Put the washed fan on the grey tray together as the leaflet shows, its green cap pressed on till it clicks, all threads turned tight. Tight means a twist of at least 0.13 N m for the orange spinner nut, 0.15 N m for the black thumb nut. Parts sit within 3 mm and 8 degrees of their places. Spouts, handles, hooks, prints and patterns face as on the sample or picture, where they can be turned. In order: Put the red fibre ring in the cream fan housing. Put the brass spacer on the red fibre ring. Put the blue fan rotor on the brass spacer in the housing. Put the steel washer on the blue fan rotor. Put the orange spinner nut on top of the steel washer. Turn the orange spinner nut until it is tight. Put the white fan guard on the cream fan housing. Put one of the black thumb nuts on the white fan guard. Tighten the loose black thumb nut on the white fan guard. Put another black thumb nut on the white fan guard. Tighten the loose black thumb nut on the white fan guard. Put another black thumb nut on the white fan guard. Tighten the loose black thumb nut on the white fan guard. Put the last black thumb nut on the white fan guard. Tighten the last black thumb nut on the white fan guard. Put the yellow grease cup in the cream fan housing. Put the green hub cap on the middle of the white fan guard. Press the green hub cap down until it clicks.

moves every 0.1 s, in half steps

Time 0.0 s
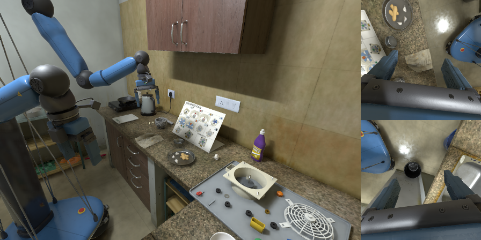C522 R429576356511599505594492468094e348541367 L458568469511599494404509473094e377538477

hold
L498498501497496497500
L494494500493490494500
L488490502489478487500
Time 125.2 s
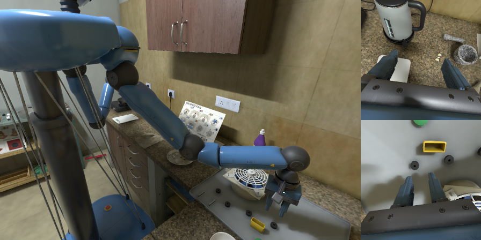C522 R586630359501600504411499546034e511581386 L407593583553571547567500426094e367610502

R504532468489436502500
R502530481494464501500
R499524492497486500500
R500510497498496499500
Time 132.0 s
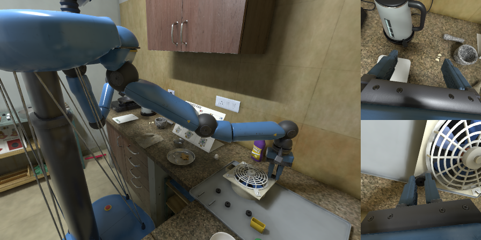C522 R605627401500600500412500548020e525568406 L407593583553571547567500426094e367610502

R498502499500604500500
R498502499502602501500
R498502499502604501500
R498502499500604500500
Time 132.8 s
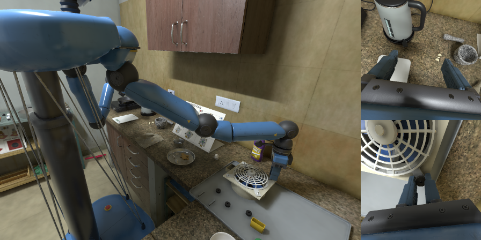C522 R606627401500600500540500592020e525568406 L407593583553571547567500426094e367610502

R498502499502604501500
R498502499500604500500
R497502500500602500500
R499502502500602500500
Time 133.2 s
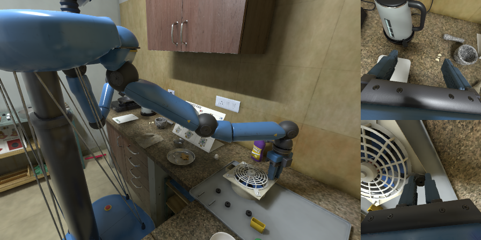C522 R605627401500600500596500527020e525568406 L407593583553571547567500426094e367610502

R499502502500604500500
R500502500500604500500
R500502500500602500500
R500502500500596500500
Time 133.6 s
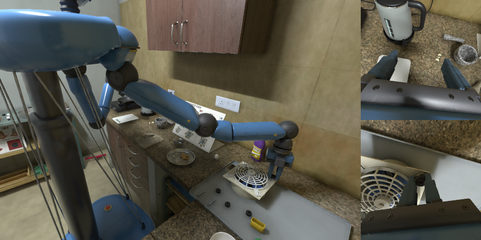C522 R605627401500600500588500452020e526568406 L407593583553570547567500426094e367610502

R500502500500584500500
R500502500500552500500
hold
hold
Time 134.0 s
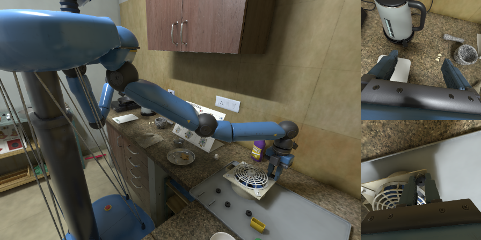C522 R605627401500600500561500421020e525568406 L407593583553571547567500426094e367610502

hold
R500502500500498500505
hold
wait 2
R500500500500500500500
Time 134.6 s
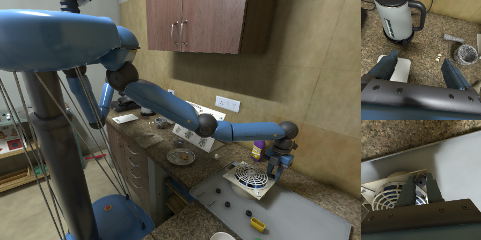C522 R605627401500600500562500421025e525568406 L407593583553571547567500426094e367610502

hold
R500488500
R500474500
R500472500
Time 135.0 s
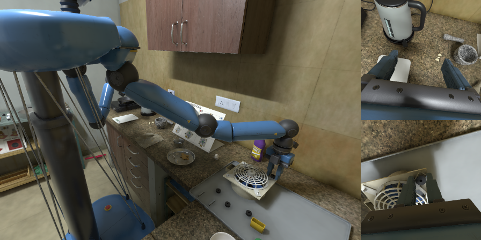C522 R605625401500600500561500421025e525568406 L407593583553571547567500426094e367610502

hold
R500496500500476500500
R500500500500434500500
R500500500500406500500
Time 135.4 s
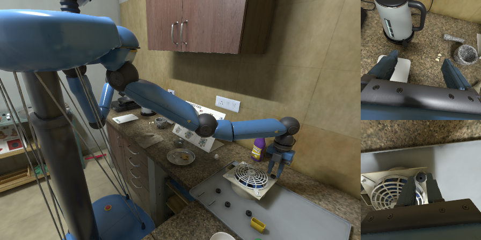C522 R605623401500600500578500437025e525568406 L407593583553571547567500426094e367610502

R500500500500398500500
R500498500500398500500
R500500500500396500500
R500500500500396500500
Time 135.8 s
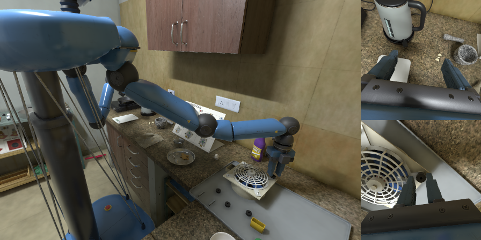C522 R605623401500600500599500510025e525568406 L407593583553571547567500426094e367610502

R500500500500396500500
R500498500500398500500
R500500500500398500500
R500500500500396500500
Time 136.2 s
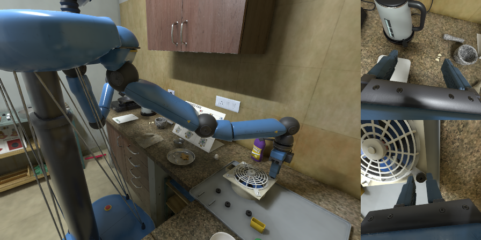C522 R605623401500600500564500577025e525568406 L407593583553571547567500426094e367610502

R500500500500396500500
R500498500500396500500
R500498500499398502500
R500498500499396502500
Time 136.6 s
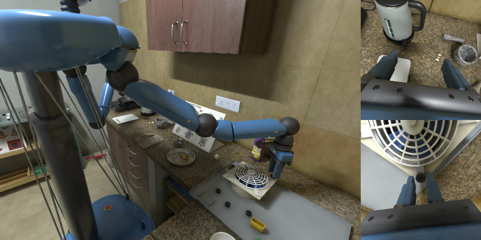C522 R605623401500600500490500600025e526567406 L407593583553571547567500426094e367610502

R500500500500396500500
R498500499500396500500
R498500499500396500500
R500500500500396500500
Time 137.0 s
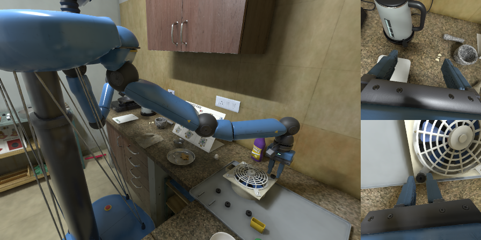C522 R605623401500600500422500563025e526567406 L407593583553571547567500426094e367610502

R500500500500398500500
R500498500500396500500
R500498500500396500500
R500498500500398500500
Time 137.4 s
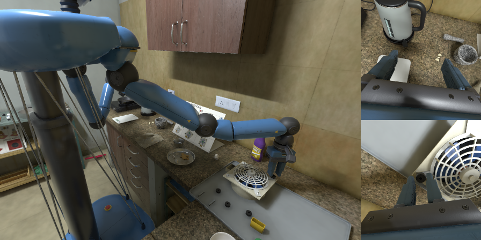C522 R605623401500600500401500490025e526567406 L407593583553571547567500426094e367610502

R498500499500398500500
R498500499500396500500
R500500500500396500500
R500500500500420500500
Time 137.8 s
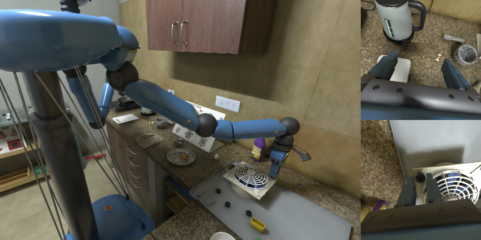C522 R605623401500600500437500423025e526567406 L407593583553571547567500426094e367610502

R500500500500462500500
R500508500
R500522500
R500524500
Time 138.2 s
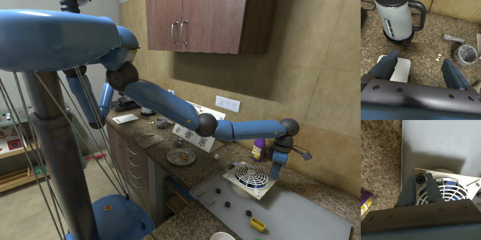C522 R605625401500600500451500413025e526567406 L407593583553571547567500426094e367610502

R500512500
hold
R500498500500500500493
hold
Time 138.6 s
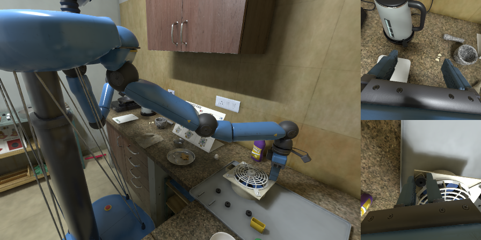C522 R605627401500600500450500413025e526567406 L407593583553571547567500426094e367610502

hold
hold
R500500500500506500500
R500500500500538500500
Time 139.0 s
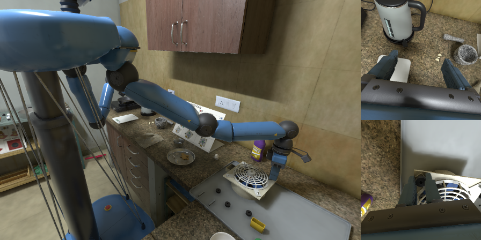C522 R605627401500600500449500414022e526567406 L407593583553571547567500426094e367610502

R500500500500574500500
R500500500500594500500
R500500500500604500500
R500500500500608500500
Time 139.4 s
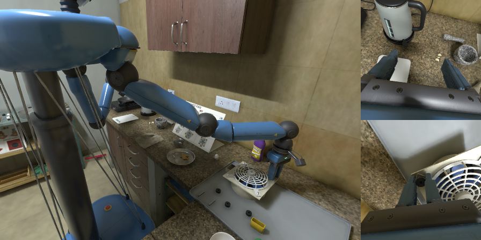C522 R605627401500600500407500463022e526567406 L407593583553571547567500426094e367610502

R500500500500610500500
R500500500500610500500
R500500500500610500500
R500500500500608500500
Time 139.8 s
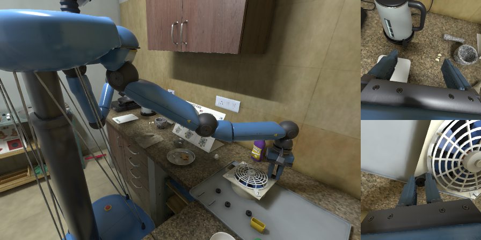C522 R605627401500600500410500544022e526567406 L407593583553571547567500426094e367610502

R500500500500608500500
R500500500500610500500
R500500500500610500500
R500500500500610500500
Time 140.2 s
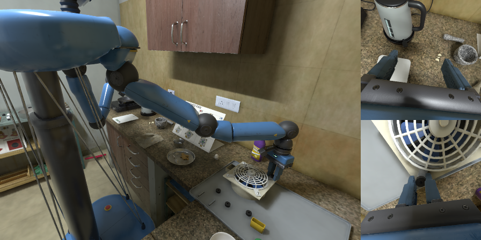C522 R605627401500600500472500596022e526568406 L407593583553571547567500426094e367610502

R500500500500608500500
R500500500500608500500
R500500500500610500500
R500500500500610500500
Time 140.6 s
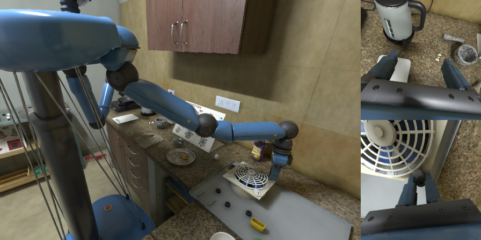C522 R605627401500600500551500586022e525568406 L407593583553571547567500426094e367610502

R500500500500608500500
R500500500500608500500
R500500500500610500500
R500500500500610500500
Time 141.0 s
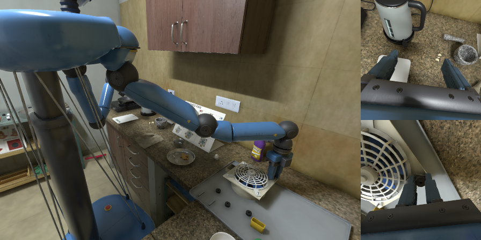C522 R605627401500600500598500520022e525568406 L407593583553571547567500426094e367610502

R500500500500610500500
R500500500500608500500
R500500500500608500500
R500500500500610500500
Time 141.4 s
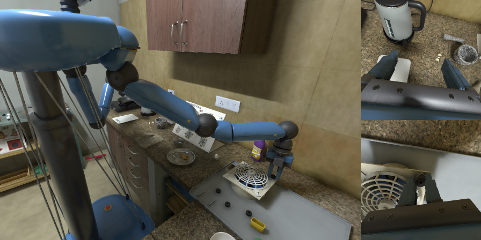C522 R605627401500600500581500442022e525568406 L407593583553571547567500426094e367610502

R500500500500608500500
R500500500500602500500
R500500500500588500500
R500500500500554500500
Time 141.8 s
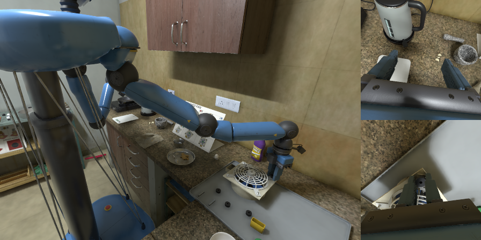C522 R605627401500600500519500402022e526567406 L407593583553571547567500426094e367610502

hold
hold
hold
R500500500500500500510
R500500500500500500504
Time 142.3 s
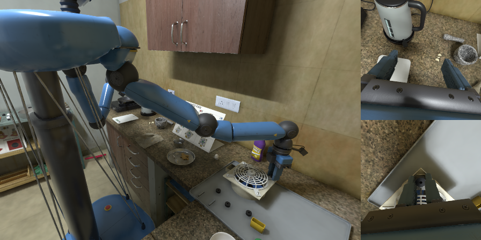C522 R605627401500600500511500401022e526567406 L407593583553571547567500426094e367610502

R500492500
R500476500
R498472499500480500500
R498484499500442500500
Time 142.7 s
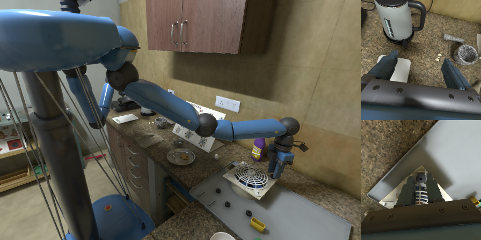C522 R605623401500600500523500403026e526568406 L407593583553571547567500426094e367610502

R498496499502414501500
R500500500500400500500
R500500500500392500500
R500500500500390500500
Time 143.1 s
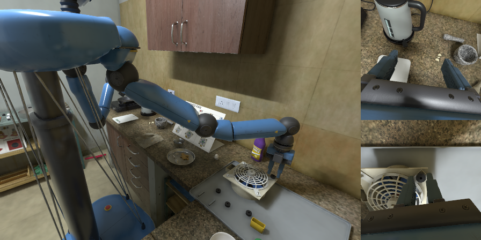C522 R605623401500600500578500438026e525568406 L407593583553571547567500426094e367610502

R500500500500392500500
R500500500500392500500
R500500500500390500500
R500498500500390500500
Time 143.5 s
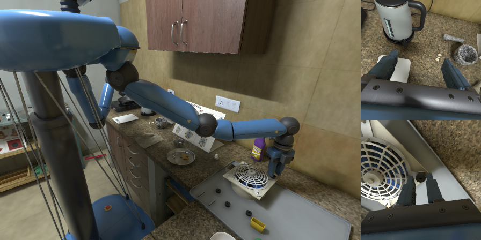C522 R605623401500600500597500526026e526568406 L407593583553571547567500426094e367610502

R500500500500390500500
R500500500500390500500
R498500499500392500500
R498498499500392500500
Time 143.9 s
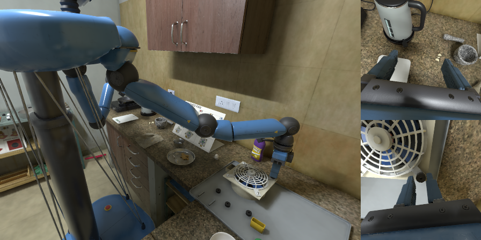C522 R605623401500600500547500588026e525568406 L407593583553571547567500426094e367610502

R500498500500390500500
R500500500500390500500
R500500500499390502500
R500500500499392502500
